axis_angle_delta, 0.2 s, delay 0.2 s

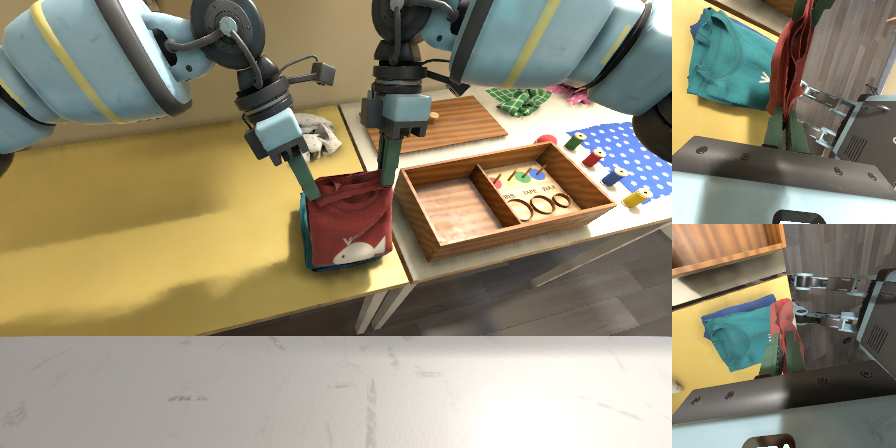R 476 -81 207, -43 2 -90, -88 -22 41, 7. L 445 39 210, -32 -36 -88, -88 -23 41, 7. Base. Head 0 58. Camera 191 0 515, 53 0 -85, 0 -100 0

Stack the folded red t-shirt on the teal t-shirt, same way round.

right position: 3.3 0.7 -2.1; rotation: -0.23 0.97 -0.01 1.8; gripper: 0.7
left position: 3.4 0.8 -2.2; rotation: -0.15 0.99 0.01 1.5; gripper: 0.6
